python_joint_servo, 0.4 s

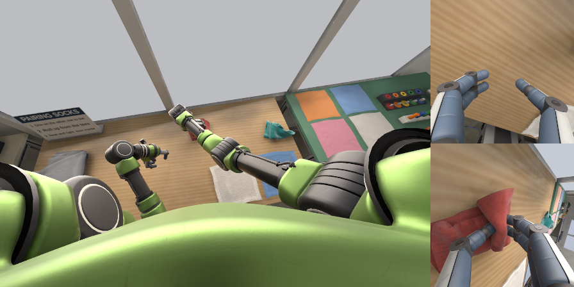R joints -38 35 48 -5 -86 111, 574 37 846, 22 -68 -70, 22 -66 72, 7, tips 0 -16 145, 12 9 147, -12 9 148. L joints 26 -17 133 43 -108 108, 339 266 932, 0 0 -100, 46 -89 0, 45, tips 0 32 145, 12 -31 146, -12 -31 146. Torso joints 670. Base. Head -5 66. Camera 92 -3 1653, 40 -4 -91, -9 -100 0
right.servo_j([-0.670, 0.619, 0.841, -0.095, -1.496, 1.933])
right.gripper.move(0.007)
right.move_thumb(0.000, -0.016, 0.145)
right.move_index(0.012, 0.009, 0.147)
right.move_middle(-0.012, 0.009, 0.148)
left.servo_j([0.448, -0.304, 2.320, 0.744, -1.887, 1.893])
left.gripper.move(0.045)
left.move_thumb(0.000, 0.032, 0.145)
left.move_index(0.012, -0.031, 0.146)
left.move_middle(-0.012, -0.031, 0.146)
torso.move(0.670)
base.move(0.000, 0.000, 0.000)
head.move(-0.087, 1.150)

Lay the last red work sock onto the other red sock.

right.servo_j([-0.645, 0.588, 0.918, -0.007, -1.503, 1.909])
right.gripper.move(0.000)
right.move_thumb(0.000, -0.008, 0.143)
right.move_index(0.012, 0.002, 0.144)
right.move_middle(-0.012, 0.001, 0.144)
left.gripper.move(0.046)
left.move_thumb(0.000, 0.031, 0.145)
head.move(-0.086, 1.150)
